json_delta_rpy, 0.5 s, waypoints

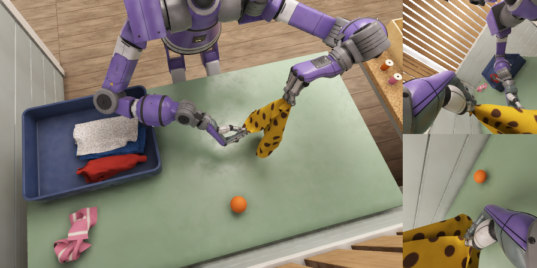R 450 62 136, 6 100 0, 78 -5 -63, 0, tips 13 42 125, 20 50 125, 3 47 126, -13 47 121. L 470 147 392, 32 -39 -87, 15 92 -36, 0, tips 14 -44 124, 23 -51 126, 3 -48 126, -12 -47 121. Base. Camera 766 -184 1040, -36 10 -93, 25 97 1

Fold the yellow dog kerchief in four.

{"right": {"position": {"x": 0.0, "y": 0.1, "z": -0.1}, "thumb": {"thumb_x": 4.7, "thumb_y": 25.5, "thumb_z": -11.1}, "index": {"index_x": -0.9, "index_y": -15.3, "index_z": -6.5}, "middle": {"middle_x": 2.0, "middle_y": -8.1, "middle_z": -4.4}, "ring": {"ring_x": 0.0, "ring_y": -0.1, "ring_z": 0.0}}, "left": {"position": {"x": -0.1, "y": -0.1, "z": 0.2}, "thumb": {"thumb_x": 4.8, "thumb_y": -28.2, "thumb_z": -13.7}, "index": {"index_x": -3.6, "index_y": 19.4, "index_z": -8.7}, "middle": {"middle_x": 1.5, "middle_y": 10.0, "middle_z": -5.3}, "ring": {"ring_x": 0.0, "ring_y": -0.3, "ring_z": -0.3}}, "base": {"forward": 0.0, "left": -0.1, "turn_left": 0.0}}
